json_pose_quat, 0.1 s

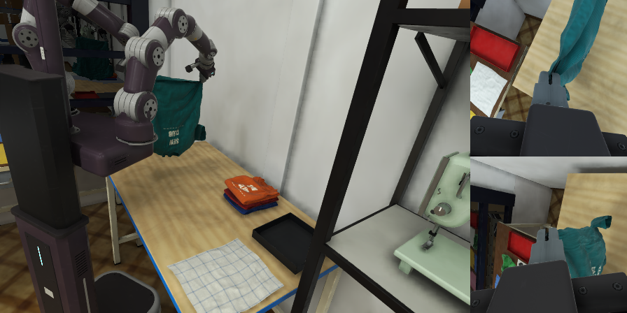R 629 -83 480, 58 42 -69, -7 -83 -56, 3. L 365 46 485, 60 19 -78, -20 -90 -38, 3. Base. Camera -585 -813 711, 84 35 -41, 43 -90 11
{"right": {"position": [0.629, -0.083, 0.480], "rotation": [0.270, -0.912, 0.120, -0.284], "gripper": 0.003}, "left": {"position": [0.365, 0.046, 0.485], "rotation": [0.152, -0.930, 0.157, -0.296], "gripper": 0.003}, "base": [0.000, 0.000, 0.000]}

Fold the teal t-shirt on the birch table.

{"right": {"position": [0.630, -0.083, 0.482], "gripper": 0.001}, "left": {"position": [0.365, 0.046, 0.488], "rotation": [0.153, -0.929, 0.156, -0.299], "gripper": 0.001}}
